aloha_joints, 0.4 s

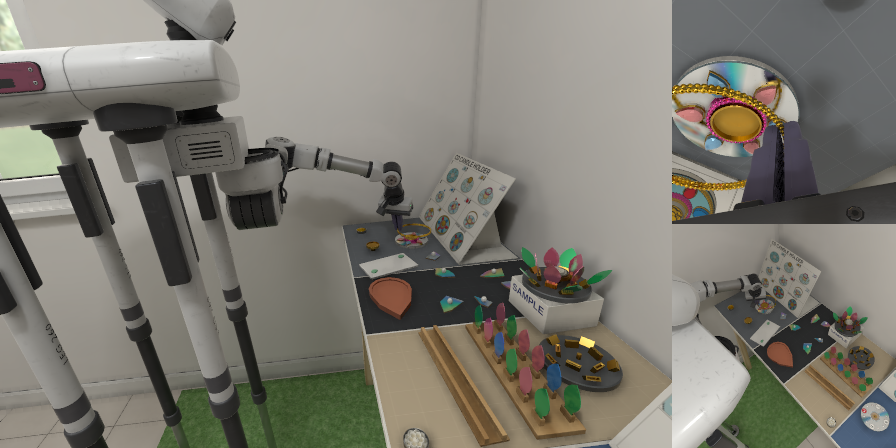R joints -84 98 106 100 103 66 109, 697 362 60, 19 25 -95, -78 63 1, 3. Torso joints 674. Base. Camera 299 -702 546, 14 91 -38, 98 -19 -9
[-1.469, 1.712, 1.847, 1.737, 1.790, 1.160, 1.904, 0.03, 0.674, 0.000, 0.000, 0.000]

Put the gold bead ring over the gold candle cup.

[-1.464, 1.704, 1.855, 1.733, 1.802, 1.156, 1.884, 0.00, 0.674, 0.000, 0.000, 0.000]
